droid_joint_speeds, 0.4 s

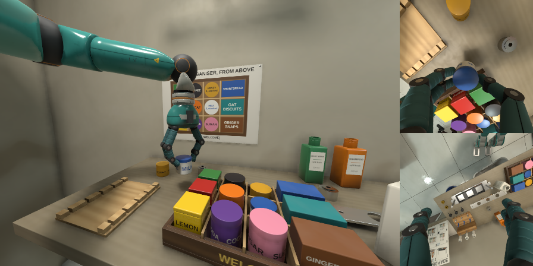R joints 137 70 -92 67 118 -115 -60, 476 -305 427, 0 0 -100, 0 100 0, 126, tips 0 -75 146, 12 74 147, -12 74 147. L joints 87 86 -75 112 -83 81 28, 425 326 96, 0 1 -100, 95 -30 -1, 37, tips 0 28 145, 12 -27 146, -12 -26 146. Torso joints 469. Base. Head 40 8. Camera 178 60 219, 76 64 -14, 64 -77 0

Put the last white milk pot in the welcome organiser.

[0.01, 0.00, 0.00, 0.00, 0.00, 0.00, 0.00, 0.00, 0.000, 0.000, 0.000, 0.000, 0.000, 0.000, 0.000, 0.000, 0.000, 0.33, -0.44, 0.01, 0.06, 0.08, 0.17, 0.42, 0.82, 0.000, 0.000, 0.000, 0.000, 0.000, 0.000, 0.000, 0.000, 0.000, -0.001, 0.000, 0.000, 0.000, 0.00, 0.00]
